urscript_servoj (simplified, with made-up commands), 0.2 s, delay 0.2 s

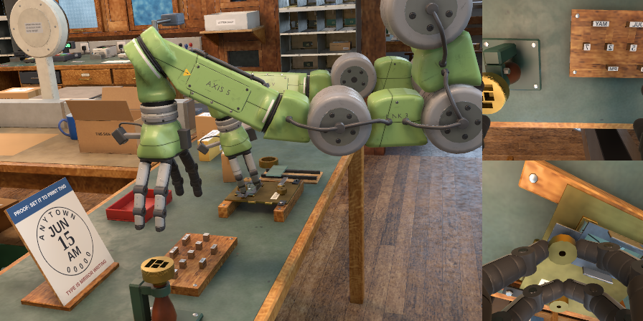R joints -11 -4 84 15 125 137 -158, 490 -131 70, -20 -11 -97, 45 -89 0, 17, tips 18 -16 146, 18 17 146, -18 6 142, -18 -5 142. L joints 12 -17 94 41 75 -165 153, 483 285 185, 0 0 -100, 0 -100 0, 126, tips 18 74 147, 18 -74 147, -18 -74 147, -18 74 147. Torso joints 801. Base. Camera 54 1065 535, 34 -89 -30, -94 -33 -7
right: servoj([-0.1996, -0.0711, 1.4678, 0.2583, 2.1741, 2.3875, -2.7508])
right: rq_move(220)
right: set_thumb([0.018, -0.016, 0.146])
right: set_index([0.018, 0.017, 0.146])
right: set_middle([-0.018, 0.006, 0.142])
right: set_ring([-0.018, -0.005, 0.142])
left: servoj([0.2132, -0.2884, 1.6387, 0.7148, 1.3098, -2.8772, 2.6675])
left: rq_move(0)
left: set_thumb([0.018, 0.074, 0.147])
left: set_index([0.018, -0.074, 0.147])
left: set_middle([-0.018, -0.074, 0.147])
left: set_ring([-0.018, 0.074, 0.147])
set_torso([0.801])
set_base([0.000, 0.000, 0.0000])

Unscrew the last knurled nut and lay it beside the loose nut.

right: servoj([-0.2011, -0.0699, 1.4731, 0.2511, 2.1715, 2.3825, -2.7841])
right: rq_move(248)
right: set_thumb([0.018, -0.011, 0.144])
right: set_index([0.018, 0.011, 0.144])
right: set_middle([-0.018, 0.011, 0.144])
right: set_ring([-0.018, -0.010, 0.144])
left: servoj([0.2133, -0.2871, 1.6377, 0.7145, 1.3097, -2.8770, 2.6672])
set_base([0.000, 0.000, 0.0001])
